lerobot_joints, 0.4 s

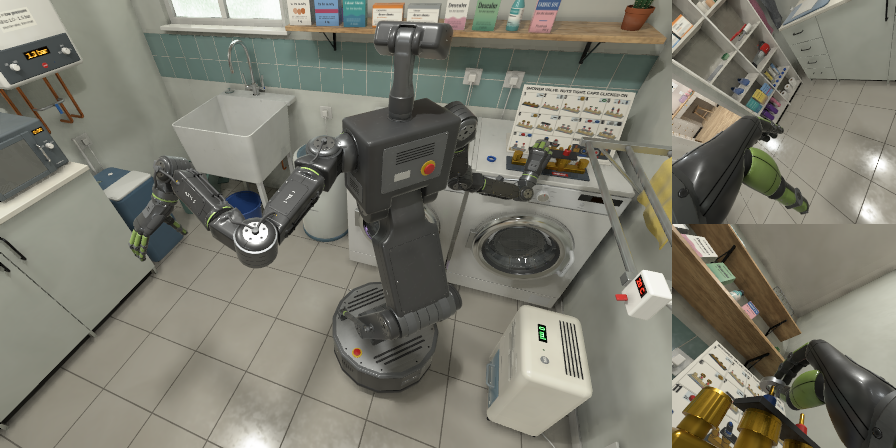R joints 14 21 121 60 119 -78 -130, 96 -757 969, 48 -87 11, -3 11 99, 3, tips 15 39 124, 23 57 125, 6 57 125, -10 43 56, -22 41 51. L joints 100 134 -82 111 52 -98 72, 75 698 1084, 0 -1 -100, 24 -97 1, 96, tips 15 12 123, 21 -106 124, 4 -106 125, -13 -107 122, -28 -104 102. Torso joints 472. Base. Camera -689 468 1700, 68 -25 -68, -39 -92 -5
{"right_j1.pos": 13.5, "right_j2.pos": 21.4, "right_j3.pos": 120.7, "right_j4.pos": 60.4, "right_j5.pos": 119.2, "right_j6.pos": -77.5, "right_j7.pos": -129.7, "right_grip.pos": 3, "right_thumb_x.pos": 15.0, "right_thumb_y.pos": 38.8, "right_thumb_z.pos": 124.1, "right_index_x.pos": 22.9, "right_index_y.pos": 57.1, "right_index_z.pos": 124.9, "right_middle_x.pos": 5.7, "right_middle_y.pos": 56.6, "right_middle_z.pos": 124.7, "right_ring_x.pos": -10.0, "right_ring_y.pos": 43.3, "right_ring_z.pos": 55.8, "right_little_x.pos": -21.7, "right_little_y.pos": 41.4, "right_little_z.pos": 51.2, "left_j1.pos": 100.1, "left_j2.pos": 133.7, "left_j3.pos": -82.1, "left_j4.pos": 110.5, "left_j5.pos": 52.4, "left_j6.pos": -97.6, "left_j7.pos": 72.2, "left_grip.pos": 100, "left_thumb_x.pos": 15.0, "left_thumb_y.pos": 12.0, "left_thumb_z.pos": 123.1, "left_index_x.pos": 21.1, "left_index_y.pos": -105.7, "left_index_z.pos": 124.2, "left_middle_x.pos": 4.0, "left_middle_y.pos": -106.2, "left_middle_z.pos": 125.3, "left_ring_x.pos": -12.6, "left_ring_y.pos": -106.9, "left_ring_z.pos": 121.5, "left_little_x.pos": -28.1, "left_little_y.pos": -104.4, "left_little_z.pos": 102.2, "t1.pos": 471.9, "forward.pos": 0.0, "left.pos": 0.0, "turn_left.pos": 0.0}

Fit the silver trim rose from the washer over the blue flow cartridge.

{"right_j1.pos": 13.0, "right_j2.pos": 21.9, "right_j3.pos": 121.1, "right_j4.pos": 58.0, "right_j5.pos": 119.5, "right_j6.pos": -78.6, "right_j7.pos": -131.1, "right_grip.pos": 0, "right_thumb_x.pos": 16.1, "right_thumb_y.pos": 53.8, "right_thumb_z.pos": 118.8, "right_index_x.pos": 21.6, "right_index_y.pos": 49.1, "right_index_z.pos": 122.0, "right_middle_x.pos": 5.9, "right_middle_y.pos": 50.1, "right_middle_z.pos": 121.6, "right_ring_x.pos": -10.3, "right_ring_y.pos": 42.7, "right_ring_z.pos": 55.9, "right_little_x.pos": -21.1, "right_little_y.pos": 41.0, "right_little_z.pos": 51.6, "left_j1.pos": 100.1, "left_j2.pos": 133.7, "left_j3.pos": -82.1, "left_j4.pos": 110.5, "left_j5.pos": 52.4, "left_j6.pos": -97.6, "left_j7.pos": 72.2, "left_grip.pos": 100, "left_thumb_x.pos": 15.0, "left_thumb_y.pos": 12.0, "left_thumb_z.pos": 123.1, "left_index_x.pos": 21.1, "left_index_y.pos": -105.6, "left_index_z.pos": 124.2, "left_middle_x.pos": 4.0, "left_middle_y.pos": -106.2, "left_middle_z.pos": 125.3, "left_ring_x.pos": -12.6, "left_ring_y.pos": -106.9, "left_ring_z.pos": 121.5, "left_little_x.pos": -28.2, "left_little_y.pos": -104.3, "left_little_z.pos": 102.2, "t1.pos": 471.9, "forward.pos": -0.2, "left.pos": 0.0, "turn_left.pos": 0.0}
